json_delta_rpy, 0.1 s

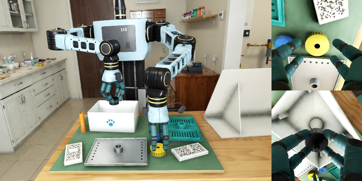R 422 64 139, -2 -1 -100, -83 56 1, 22, tips 19 -19 130, 19 19 130, -19 18 130, -19 -19 130. L 598 282 57, 0 0 -100, 96 27 0, 55, tips 19 36 131, 19 -36 131, -19 -36 131, -19 36 131. Base. Camera 1170 359 416, -93 -24 -29, -24 97 -4

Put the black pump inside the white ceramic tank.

{"right": {"position": {"x": -0.4, "y": -0.5, "z": -11.3}, "rotation": {"roll": 0.5, "pitch": -0.5, "yaw": 0.0}, "grip": 0.06}}
